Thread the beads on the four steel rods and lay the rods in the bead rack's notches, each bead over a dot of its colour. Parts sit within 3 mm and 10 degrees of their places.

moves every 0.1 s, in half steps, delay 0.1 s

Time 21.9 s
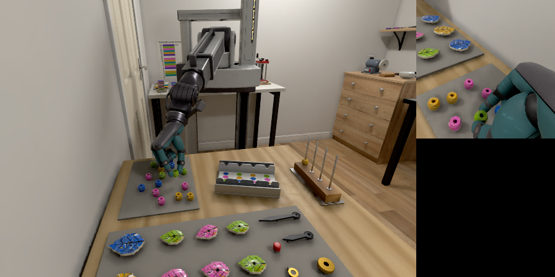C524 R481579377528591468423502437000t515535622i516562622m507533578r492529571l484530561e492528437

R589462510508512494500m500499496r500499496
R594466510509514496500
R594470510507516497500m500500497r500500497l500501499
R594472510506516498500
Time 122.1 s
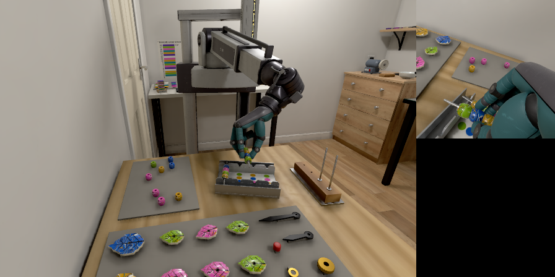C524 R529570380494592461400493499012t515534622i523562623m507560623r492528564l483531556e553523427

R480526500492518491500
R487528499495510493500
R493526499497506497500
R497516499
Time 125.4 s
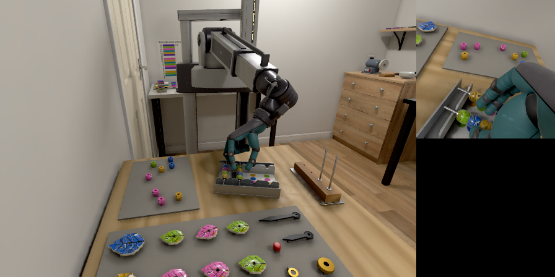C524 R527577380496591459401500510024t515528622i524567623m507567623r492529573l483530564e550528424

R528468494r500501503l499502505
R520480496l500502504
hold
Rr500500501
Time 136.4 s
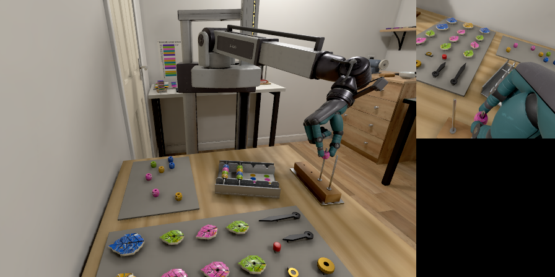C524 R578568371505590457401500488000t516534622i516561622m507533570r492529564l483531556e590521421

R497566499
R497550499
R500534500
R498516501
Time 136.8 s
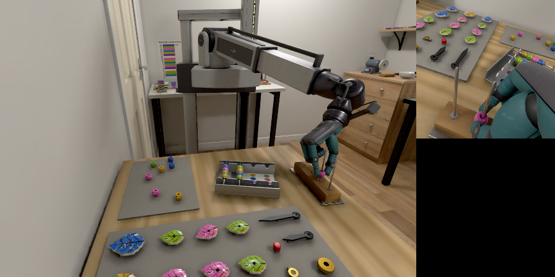C524 R578579371505590457401500488000t516534622i516561622m507533570r492529564l483531556e590530420

hold
R497500499
hold
Rt500509497i501491498r500500499
Rt500503499i500497499
Rt500499500i500501500r499500500
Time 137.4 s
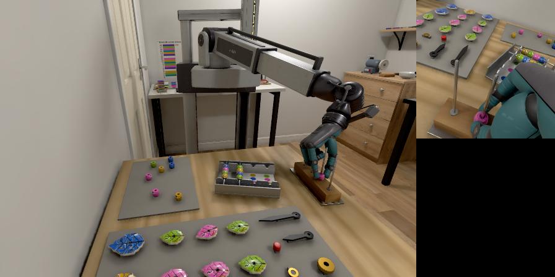C524 R578580371505590457401500488000t516534622i516561622m507533570r492529564l483531556e590532420

Rr499500500
Ri500501500r500500499
Rt500499500i500501500r500500499
Rt500497500i499503501
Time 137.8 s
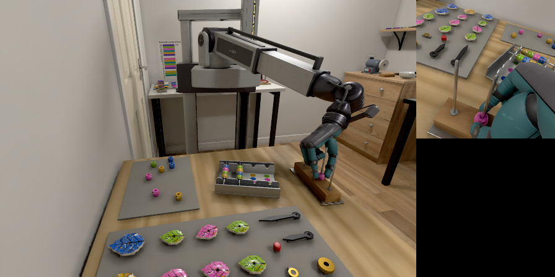C524 R578580371505590457401500488001t516532622i516563622m507533570r492528564l483531557e590532420

Rt500493500i499507501m500500504r500500503l500500502
Rm500501506r500499505l500499506
Ri500504500m500502511r500502508l500500509
Rm500502507r500501506l500500505
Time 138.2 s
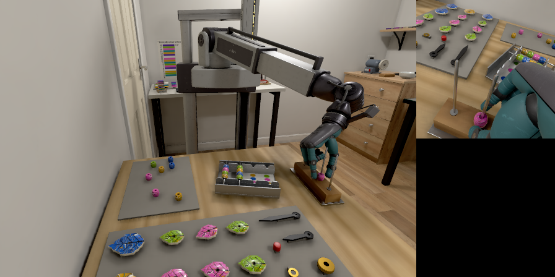C524 R578580371505590457401500488009t516527622i515568623m507533574r492528567l482531559e590532420

Rt499500500m499503505l500502508
R498498501m499501503r500501503
R492486512502500499500m500501503r500501503l500501505
R481474521504498498500r499501502
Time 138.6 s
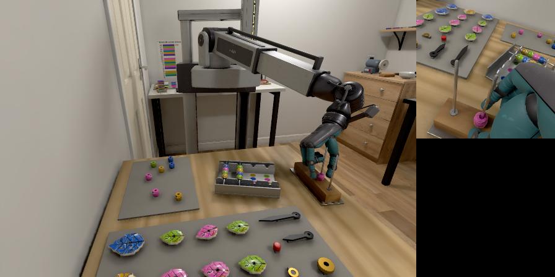C524 R578580371505590457401500488012t515525622i515570623m506536582r492530575l482532568e590531420

R454472520507492495500m500501502r499501502
R428476509510486493500m500500502
R410484498512482493500
R400490491512478493500m500500502
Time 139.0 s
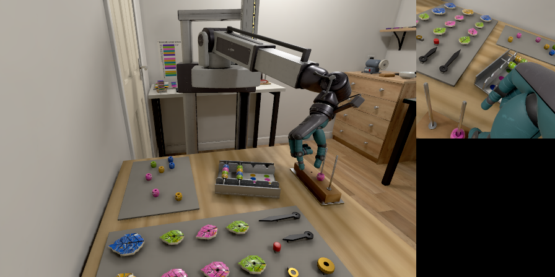C524 R569575375510592462402504482012t515526622i515570623m506536585r491531578l482532570e579525424

R395494489509478492500
R394496487505480491500
R395496489503482492500
R398496490501484493500
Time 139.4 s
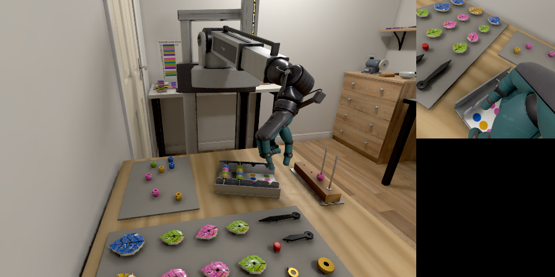C524 R547573373521593471406511467012t515526622i515570623m506536587r491531578l482532570e553521424

R396498490498484494500
R396498490497486497500
R396500490497486497500
R396504490495486498500
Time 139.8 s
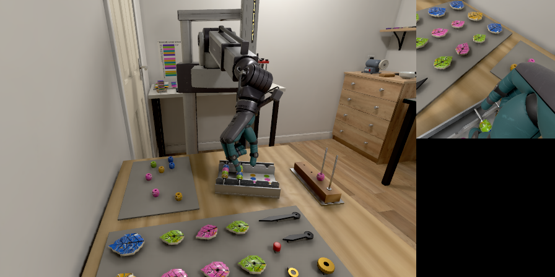C524 R524573371529592474412515456012t515526622i515570623m506536587r491531578l482532570e530520424

R398508492494488501500
R398510492492488501500
R398512492491488504500
R399514493492488506500
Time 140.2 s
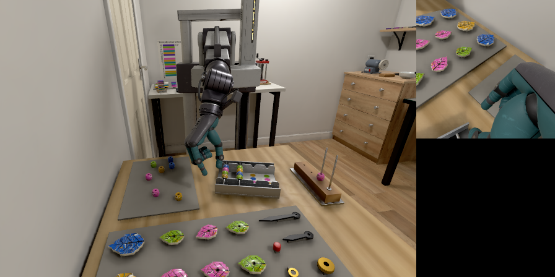C524 R502574370532591473417514446012t515526622i515570623m506536587r491531578l482532570e509522425

R405516493491490508500
R412518492491490508500
R426516495492492508500
R441512495494494507500
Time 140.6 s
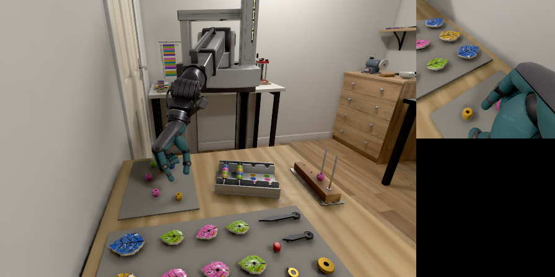C524 R481577368530590470422506438012t515526622i515570623m506536587r491531578l482532570e491527427

R459510496496496506500
R472508497495498504500
R487504499
hold
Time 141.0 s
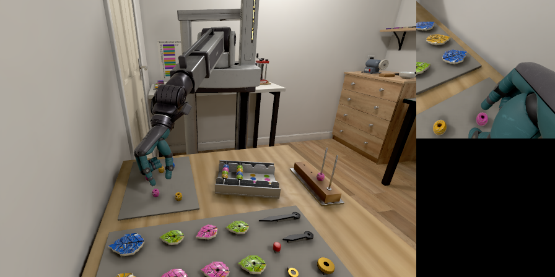C524 R471580367528590468424500435012t515526622i515570623m506536587r491531578l482532570e483530427

hold
hold
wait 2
R502500499
hold
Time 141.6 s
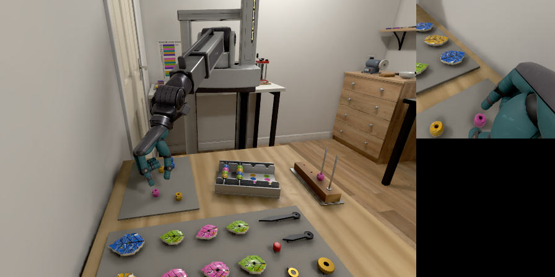C524 R471580367527590467424500435012t515526622i515570623m506536587r491531578l482532570e482530428

hold
hold
R493512494
R486524488
R488528488
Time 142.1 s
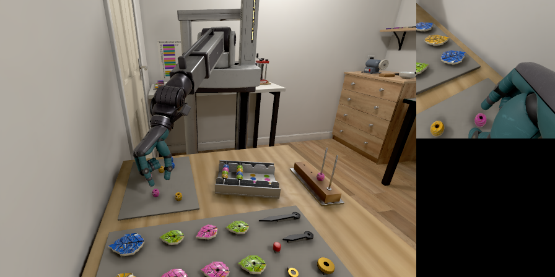C524 R471581367527590467424500435012t515526622i515570623m506536587r491531578l482532570e482531427

R492526492
R496522495
R497516499
R499508498
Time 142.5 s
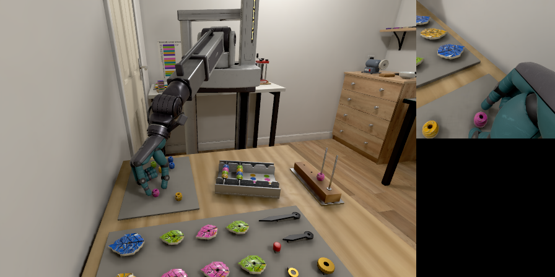C524 R469586365528590467424500435012t515526622i515570623m506536587r491531578l482532570e481536425

hold
R500500500
R500500500
Rt500502500i499501500
Rt501505500i500498500
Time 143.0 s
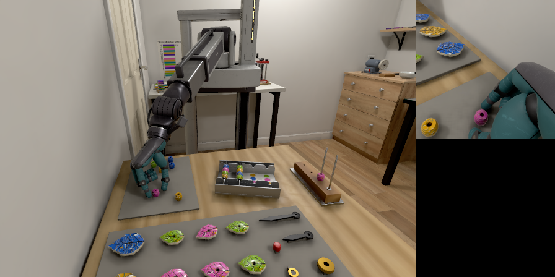C524 R469587365527590467424500435012t515526622i515570623m506536587r491531578l482532570e480537425

Rt500505500i500494500
Rt500505500i501491499
Rt500504500i501492499
Rt500504500i500499500
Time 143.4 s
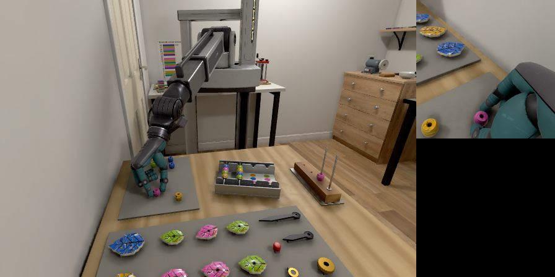C524 R469587365527590467424500435003t515531622i516563622m506536587r491531578l482532570e481537425

Rt500501499i499504500
Rt500505498i500499500m500499499r500500498l501500499
Rt501510496i501492498m500498496r500499496l501499496
Rt501511496i502489498l502499496
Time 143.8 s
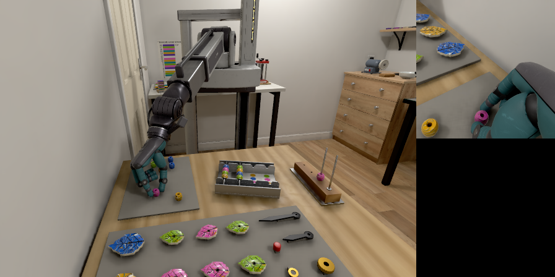C524 R469587365527590467424500435001t515534621i515564622m506536586r491531577l482532569e481537425

R500498500m500498496r500499496l502500496
R502478499t501509497i501491498m500498496r500499496l502500496
R508458499502500499500t501510497i501490498m500498496r500499496l501499496
R529448503506504498500m500499496r500499496l501499496
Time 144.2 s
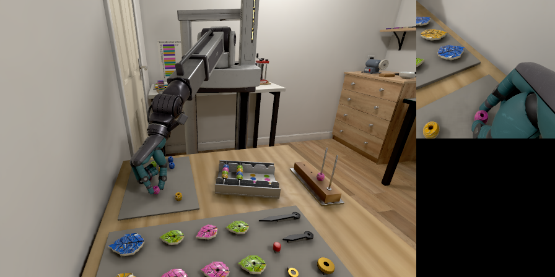C524 R469584365527590467424500435000t515535621i516563622m506533581r491530573l483531563e481535425

R556446504507506495500t501511497i502489498m500499496r500499496l500499496
R579452505508510494500t501512496m500499496r500499496
R595460507510512493500m500499496r500499496l500500498
R601468507509514496500m500499496r500500496
